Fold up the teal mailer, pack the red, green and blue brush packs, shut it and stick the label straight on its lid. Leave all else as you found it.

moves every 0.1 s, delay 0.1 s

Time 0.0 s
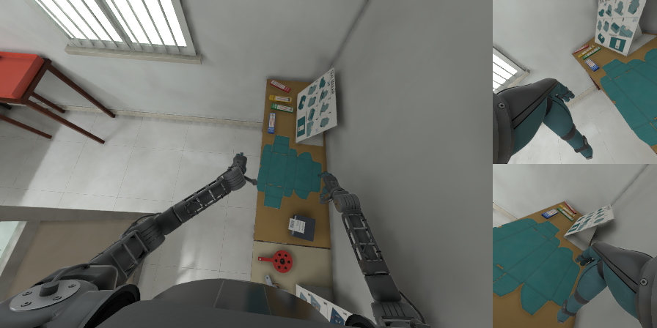C571 R598716293500600499511501599096t515488623i521606624m504606625r487607622e599633186 L494705316500600500490500401096t515512623i521394624m504394625r487393622e418641238 E506572

hold
Lt500501499i500498499
Lt500508497i500491496m500495498r500498499
Lt499515492i500485492m500486492r500491495
Lt501520487i500479486m500484489r500485490
Lt502517486i500482485m500485488r500483488
Lt499510490i500489489
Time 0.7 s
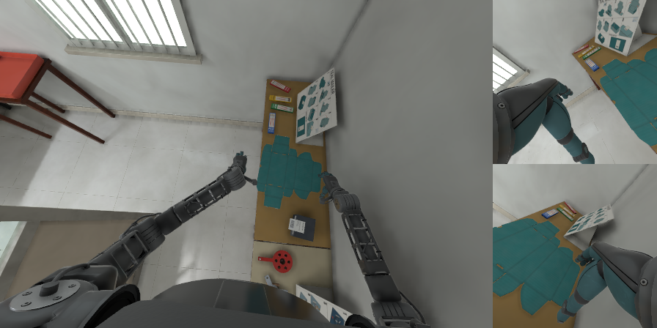C571 R598716293500600499511501599096t515488623i521606624m504606625r487607622e599633186 L494705316500600500490500401096t516531612i521376613m504378615r487379613e418641238 E506572

Lt499505494m500492493r500492494
Lt499501498r500494495
Li500499499
Rm500498500
Ri498500500m500481499r500489501
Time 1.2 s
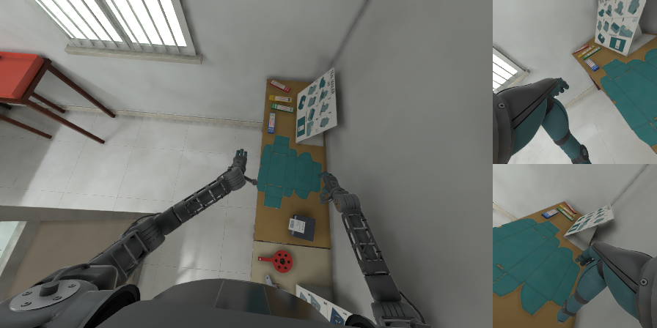C571 R598716293500600499511501599096t515488623i521606624m504606625r487607622e599633186 L494705316500600500490500401096t515536606i521370607m504370608r487369605e418641238 E506572

Ri496500500m500456485r500458494
Ri495500500m502445462r502437467
Rm502458456r503449447
Ri498500500m502482468r502477457
Rr501496479
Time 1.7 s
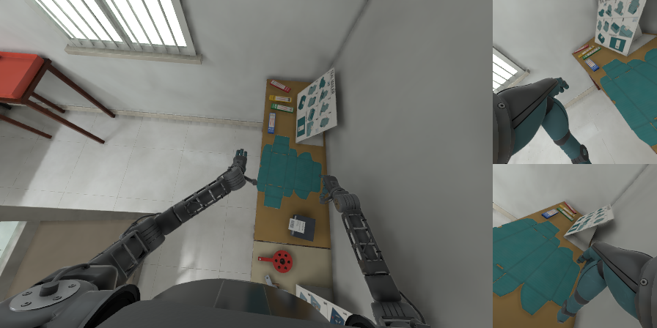C571 R598716293500600499511501599072t515488623i516604624m506545585r490541581e599633186 L494705316500600500490500401096t515536606i521370607m504370608r487369605e418641238 E506572

Rm500499494r500499493
Rt500501500i500499500m500500496r500500495 Lt500499501i500501501m500501501r500502501
R491497495499499500500t500512501i500489501 L494499493499501501500t500492508i500512510m500512510r500512510
R477493487498497500500t500514501i500488501 L485497481498503501500t500488510r500512510
R462490478496496500500t500514499i499485495r500500499 L474497469497505502500i500513509m500512509r500512509
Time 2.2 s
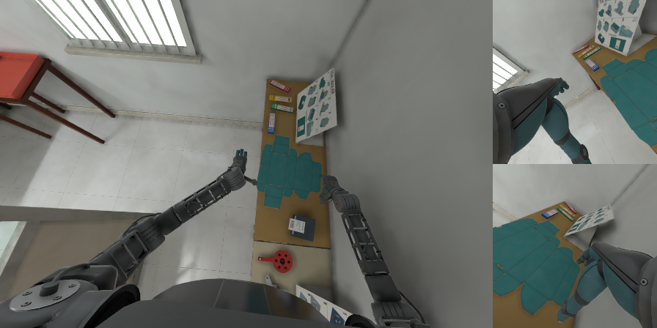C571 R597715292500600498510502599062t515495624i516598625m506544575r490540567e598633184 L493704314499600499489499401096t515532610i521376612m504376613r487375610e415641237 E506572

R454489473495495500500t500511493i500486488 L468496462496506503500t500492505i500513508m500512508r500513508
R451487473494495500500t501513485i501486483 L466495460495507503500t500495503i500512507m500511507r500512507
R451486472494494500500t500510485i501490488 L466495460495507503500t500496502i500510506m500512505r500512505e458485483
R451486472495494500500t500507490i500497494 L466495459495507503500t500497502i500511504m500512503r500512502e459482484
R451486472495494500500i500502500 L467495459495506503500t500495503i500511502m500511501r500510501e461479484
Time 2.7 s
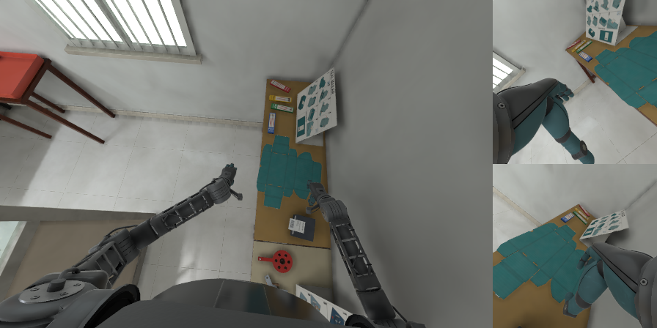C571 R574709279501599490501510599031t516515610i516576608m506544575r490540566e591633174 L477702295494600493478492403096t515520618i521393624m504394624r487394621e395635227 E506572

R451486472494495500500t500505498i500497499m500500499r500500499 L467495459495506503500t500492504i500509501m500513500r500513500e462476484
R451486473494495501500t500502499i500498500r501500500 L466495460495507503500t500490504i500512500m500512500r500512500
R454488474495495501500t500503499i501494498r500500499 L466495460495507503500t500488503i500512500m500512500r500512500
R458489476495495500500t500500499i500501500r500500501 L467495460495507503500t500490502i500511500m500512500r500512500
R471492483497496500500i500501500 L469496462496506503500t500488501i500511500m500512500r500511500
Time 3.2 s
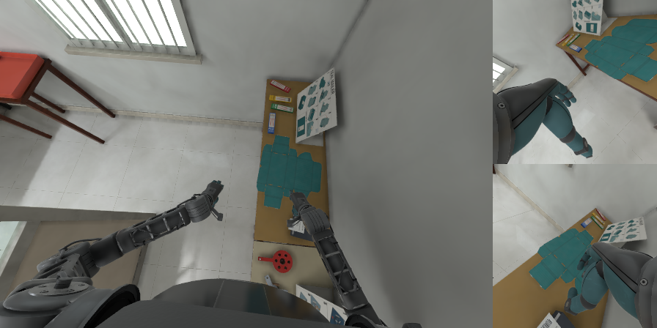C571 R550702265501598482493518598025t516519607i517573607m506544574r490540565e583633167 L460699275488598486468483407079t515507624i521413625m504413625r487413622e377621220 E506572

R486496492498498500500m500500501 L472496466496505503500t500487500i500505500m500505500r500505500
R498499498 L481497476497504502500t500488500i500505500m500504500r500503500
L491498489t500488500i500503500
L498500498t500499500i500501500m500501500
Lt500490499i500508499m500504499
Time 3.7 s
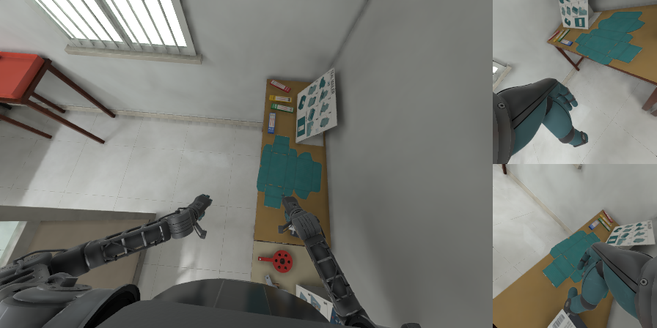C571 R545700261502598479490521597026t516519606i516575607m506544575r490540566e582633166 L450698263483597483462478410052t515489624i521422626m504423625r487422622e369612217 E506572

Lt500495500i500501500m500501500
Lm500500501
Lt500499500
Lm500499500 B502500496
B505500490
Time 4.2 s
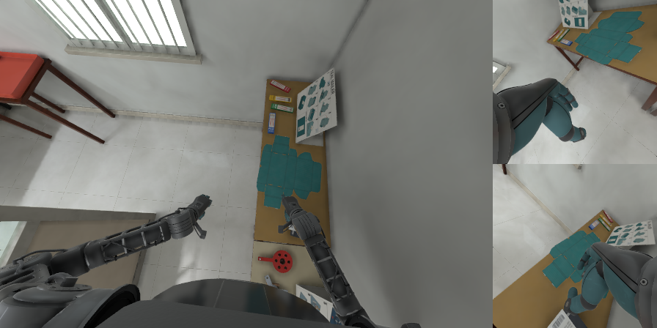C571 R545700261502598479490521597026t516519606i516575607m506544575r490540566e582633166 L450698262483597483462477410046t515484624i521423626m504423626r487422622e369613218 E506572

B508500482
B511500474
B515501467
B519501460
B523502454
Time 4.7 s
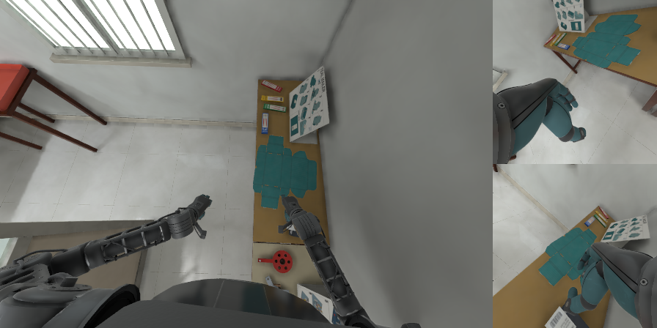C572 R548700259502598479492521597026t516519606i516575607m506544575r490540566e582633162 L453698262483597483460477411046t515484624i521423626m504423625r487422622e371613221 E506572

B527503447
B530504441
B534505435
B537508430
B540511425
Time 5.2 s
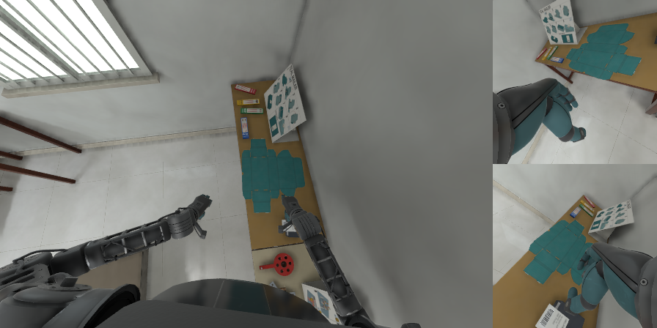C572 R548701258501598479495521598026t516519606i516575607m506544575r490540566e578633161 L453698264483597484457477412046t515484624i521423626m504423625r487422622e370613229 E506572

B542514421
B545517417
B547521414
B547525412
B547528410
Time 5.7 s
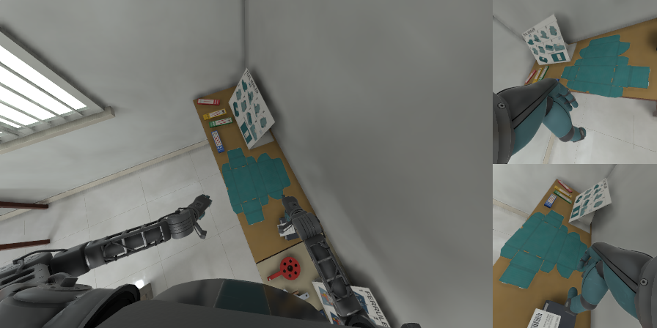C572 R547702262501598479496521598026t516519606i516575607m506544575r490540566e576634164 L453699269482597484457478413046t515484624i521423626m504423625r487422622e369614235 E506572

B547532409
B545535408
B543538408
B540540408
B536542409
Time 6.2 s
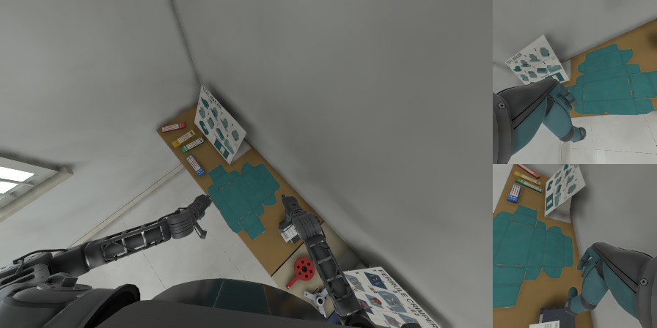C572 R546701259501598479496521598026t516519606i516575607m506544575r490540566e574633161 L451698266482597484456477413046t515484624i521423626m504423625r487422622e367613232 E506572

B532543411
B528543413
B525543416
B521541420
B517539424
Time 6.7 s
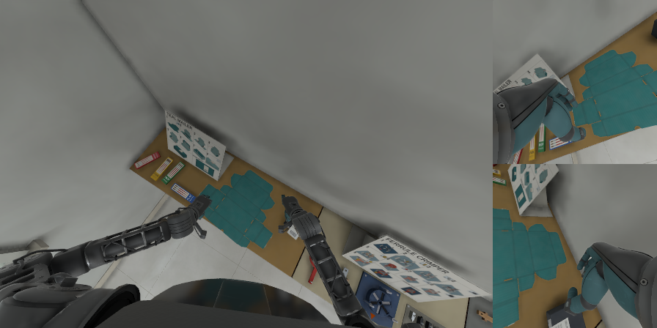C572 R542702257501598479496521598026t516519606i516575607m506544575r490540566e571634158 L448699263482597484457477413046t515484624i521423626m504423625r487422622e363614228 E506572

B513536429
B510534434
B508530439
B506527445
B504523451
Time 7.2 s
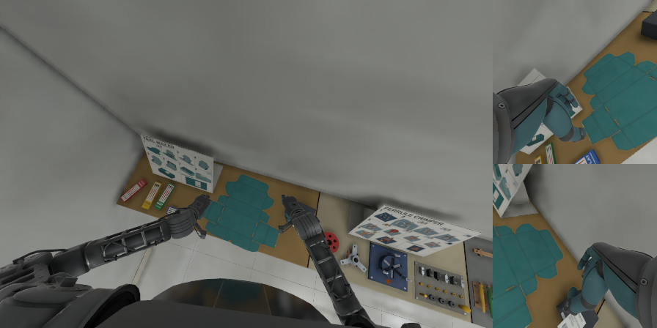C572 R546701257501598479493521598026t516519606i516575607m506544575r490540566e579633159 L452698261483597483459477411046t515484624i521423626m504423625r487422622e369613221 E506572

B502520458
B501516465
B501513472
B501508480
B500503487
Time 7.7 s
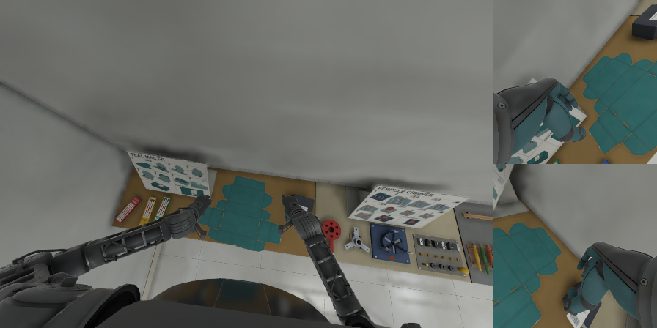C572 R539701259501598479493521598026t516519606i516575607m506544575r490540566e573633162 L444698262483597483459477411046t515484624i521423626m504423625r487422622e362613220 E506572

hold
hold
hold
hold
hold
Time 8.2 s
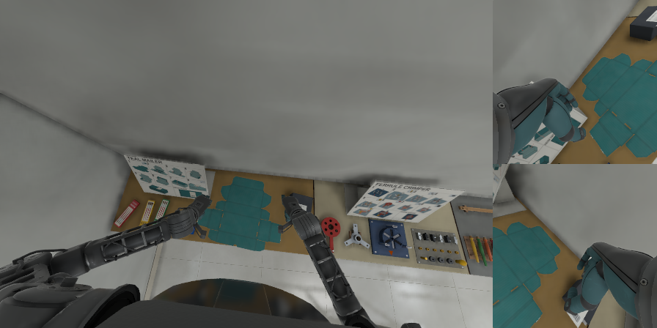C572 R539701259502598479491521597026t516519606i516575607m506544575r490540566e575633163 L444698261483597483461477411046t515484624i521423626m504423625r487422622e362613217 E506572

hold
E499509
E489501
E476491
E470485
hold
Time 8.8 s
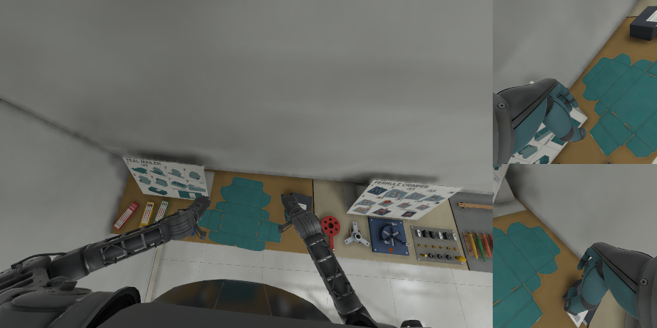C572 R538701260502598479490521597026t516519606i516575607m506544575r490540566e576633164 L444698260484597483462477410046t515484624i521423626m504423625r487422622e363613215 E504571

hold
hold
hold
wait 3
R500501500 L500501500
R500506500e500506500 L500506500e500506500
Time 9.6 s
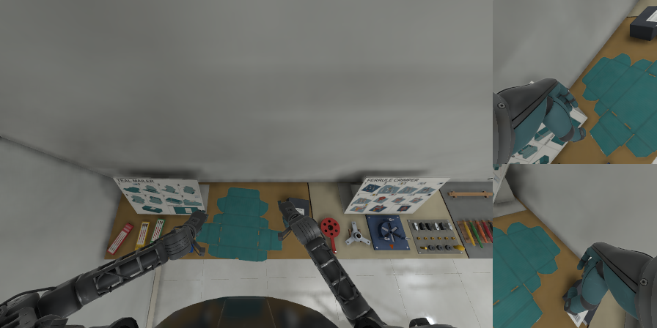C569 R542702261504598480480521596026t516519606i516575607m506544575r490540566e589634171 L447699252485597481472477407046t515484624i521423626m504423625r487422622e372614199 E500569

R500513500e500513500 L500513500e500513500
R500521500e500520500 L500521500e500520500
R500526500e499522500 L500526500e501524499
R500527500e499523500 L500527500e501525499
R500525500e500523500 L500525500e501524500
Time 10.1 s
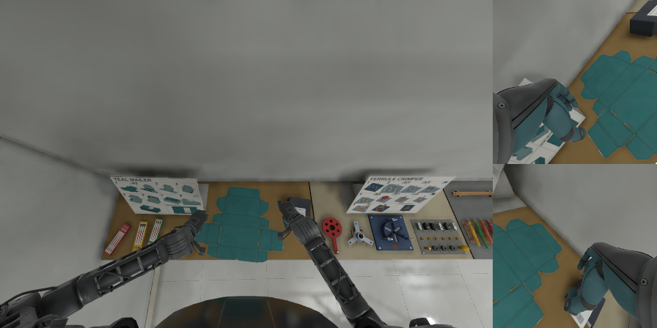C569 R542708262504598479480521596026t516519606i516575607m506544575r490540566e588639171 L447705254485597481471477407046t515484624i521423626m504423625r487422622e372619200 E500569

R500523500e500523500 L500523500e500522500
R500522500e500522500 L500522500e500522500
R500522500e500522500 L500522500e500522500
R500521500e500522500 L500521500e500522500
R500521500e500522500 L500521500e499522500
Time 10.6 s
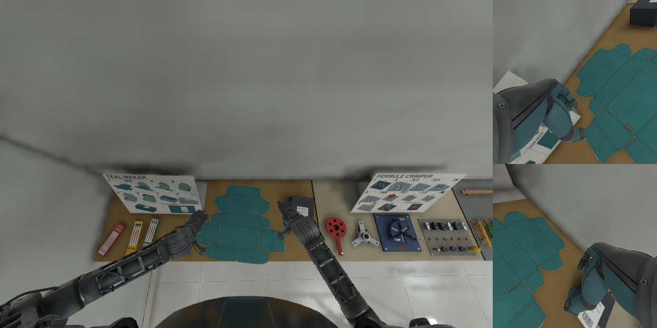C568 R544705262505598480479521596026t516519606i516575607m506544575r490540566e592637172 L450702252486597481473477407046t515484624i521423626m504423625r487422622e375617198 E500569

R500521500e500522500 L500521500e499521500
R500518500e501521500 L500518500e498520501
R500511500e501517499 L500511500e498515501
hold
hold
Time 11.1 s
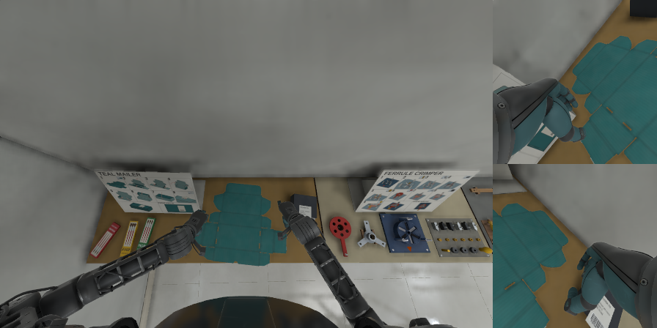C568 R543704262504598480480521596026t516519606i516575607m506544575r490540566e590636171 L449701253485597481472478407046t515484624i521423626m504423625r487422622e373616200 E500569

hold
hold
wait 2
R498500500
R493501501500500501500e503501505
R485501501500500502500e506502510
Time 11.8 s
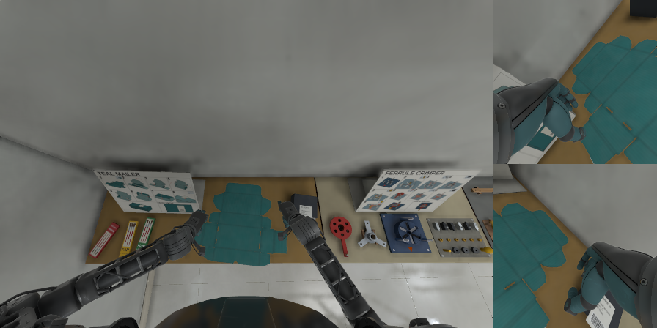C568 R543702262504598480480521596026t516519606i516575607m506544575r490540566e590635171 L449700253485597481472477407046t515484624i521423626m504423625r487422622e373615200 E500569

R479502502501500503500e510503516
R473503501501500503500e511504520
R470505498501500504500e513504524
R469507495500500504500e516503528
R472510491e518502531
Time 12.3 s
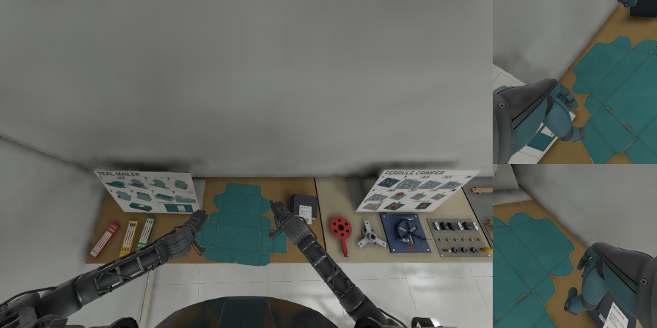C568 R529705262498598481479518596026t516519606i516575607m506544575r490540566e596637182 L449700253485597481472477407046t515484624i521423626m504423625r487422622e373615200 E500569

R476513488499501502500e519500534
R482516484e520497534
R491519481499501501500e521494534
R500522480499502500500e522492533 L500500500
R509524480499503498500e521490532
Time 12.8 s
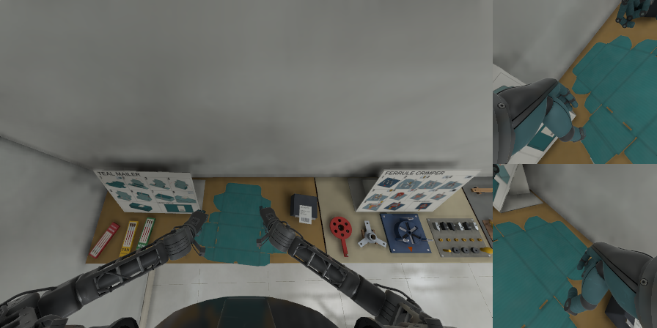C568 R521712255497598480480519596026t516519606i516575607m506544575r490540566e606635198 L449700253485597481472478407046t515484624i521423626m504423625r487422622e373615200 E500569

R516523481499503498500e519489529
R522522483499504497500e518487525
R525521485499504497500e516488521
R525517488500504497500e513489518
R523514490500503497500e511490514
